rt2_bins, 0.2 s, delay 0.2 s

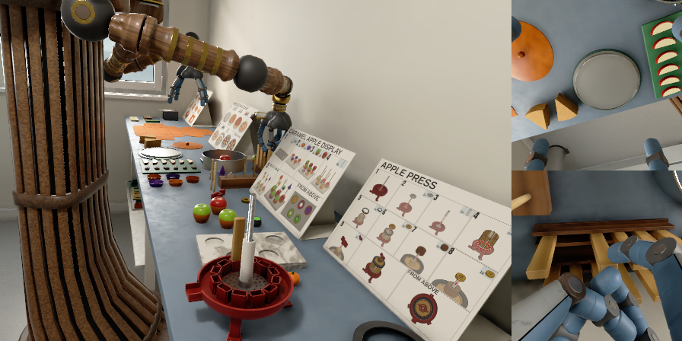R 632 303 135, -5 14 -99, 41 90 10, 0, tips 0 34 120, 30 0 179, 0 30 179, 18 0 148. L 217 602 286, 0 0 -100, 71 -71 0, 195, tips 0 110 179, 110 0 179, 0 -110 179, -110 0 179. Base. Camera 495 -1229 479, 5 96 -28, 100 -2 9

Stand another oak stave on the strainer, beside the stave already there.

0 128 128 126 128 128 128 255 128 128 128 128 128 128 128 128 128 128 128 128 128 128 128 128 128 128 0 128 128 128 128 128 128 128 128 128 128 128 128 128 128 128
